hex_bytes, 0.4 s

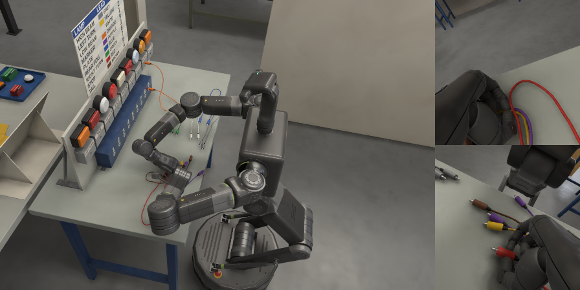R -122 1294 1033, 5 97 25, 98 0 -21, 2, tips 18 34 106, 19 58 108, 6 45 62, -10 42 56, -22 41 51. L -152 1303 763, -34 94 4, 11 0 99, 0, tips 18 -38 106, 19 -51 108, 7 -45 62, -10 -43 56, -22 -42 51. Base. Camera 1299, 6 73 68, 100 -8 0

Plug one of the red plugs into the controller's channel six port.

B5E7F57A68757F87C8FFF800800800800800800800800800800800800800800800800800800800800800FFF800800800800800800800800800800800800800800800800800800
